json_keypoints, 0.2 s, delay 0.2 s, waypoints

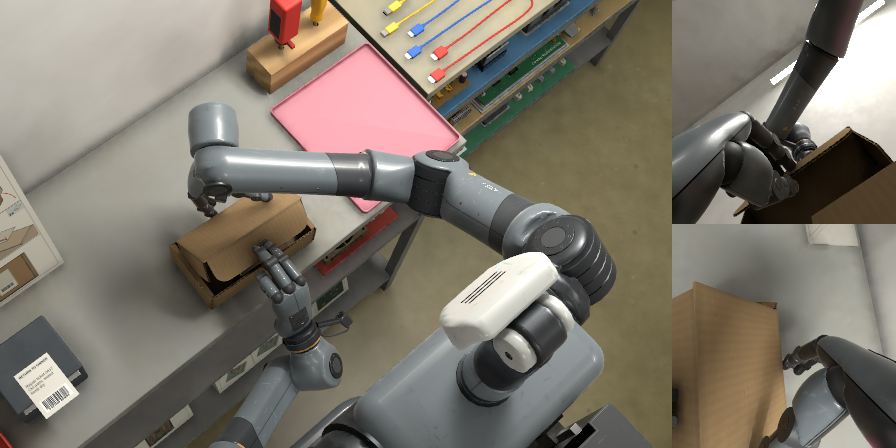R 540 -40 91, -44 -44 -79, 57 54 -62, 96, tips 17 -13 122, 28 100 125, 6 107 125, -13 40 66. L 432 -12 109, 99 -8 7, 7 0 -100, 8, tips 16 -35 124, 25 -59 126, 6 -61 125, -14 -43 56. Camera 49 386 1544, 22 -33 -92, -66 -74 11
{"right": {"points": [592.2, 12.8, 185.0, 506.3, -70.8, 126.7, 572.8, -8.5, 54.9], "thumb": [17.2, -12.9, 121.8], "index": [28.4, 99.8, 125.2], "middle": [5.6, 106.9, 124.6], "ring": [-13.1, 40.4, 66.4]}, "left": {"points": [312.8, -3.1, 100.8, 433.1, -12.2, 94.9, 431.2, -12.3, 123.2], "thumb": [16.4, -35.2, 124.3], "index": [24.6, -59.3, 126.3], "middle": [5.6, -60.8, 125.5], "ring": [-13.6, -43.0, 56.3]}}

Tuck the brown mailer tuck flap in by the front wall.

{"right": {"points": [585.9, 4.9, 186.0, 504.9, -72.1, 117.6, 567.7, -13.2, 57.6], "thumb": [17.1, -12.4, 121.5], "index": [27.5, 90.2, 127.1], "middle": [5.6, 106.3, 124.5], "ring": [-13.2, 40.4, 66.5]}, "left": {"points": [313.6, -4.3, 117.5, 427.0, -12.2, 75.3, 434.3, -13.2, 109.5], "thumb": [17.2, -31.5, 122.5], "index": [24.7, -64.2, 124.2], "middle": [5.6, -63.2, 123.4], "ring": [-13.6, -40.5, 61.3]}}
